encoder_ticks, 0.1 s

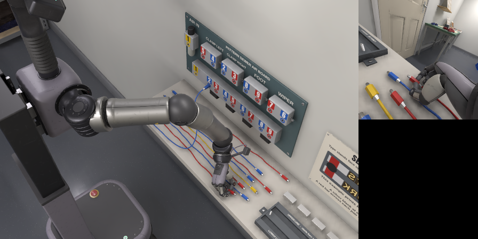R joints 104 40 10 79 101 69 23, 384 -475 3, 14 -51 -85, -96 -27 0, 0, tips 15 29 90, 15 47 92, 5 37 57, -9 34 52. Torso joints 775. Base. Camera -143 -952 1269, 36 52 -77, 80 -60 -4
3231,2498,2163,2950,3200,2829,2311,0,15,29,90,15,47,92,5,37,57,-9,34,52,775,0,0,2048

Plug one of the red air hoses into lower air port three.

3278,2504,2152,2974,3199,2850,2303,0,16,41,84,18,34,84,5,37,55,-9,34,50,775,0,0,2048
